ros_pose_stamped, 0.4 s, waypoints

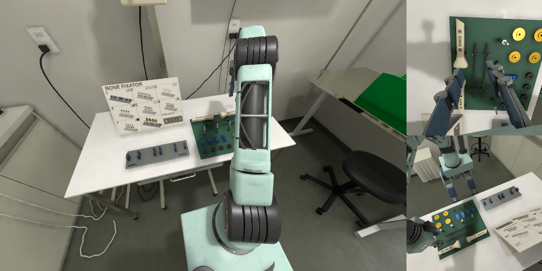R 614 -236 968, -1 0 -100, -96 -29 1, 44. Base. Camera -5 116 1422, 62 -16 -76, -26 -97 0
pose: {position: {x: 0.6137, y: -0.2359, z: 0.9684}, orientation: {x: 0.804, y: -0.595, z: -0.002, w: 0.003}}
gripper: {position: 0.0441}
base: {forward: 0.0000, left: 0.0000, turn_left: 0.000}

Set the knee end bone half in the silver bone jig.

pose: {position: {x: 0.6296, y: -0.2489, z: 0.9506}, orientation: {x: 0.708, y: -0.706, z: -0.001, w: 0.002}}
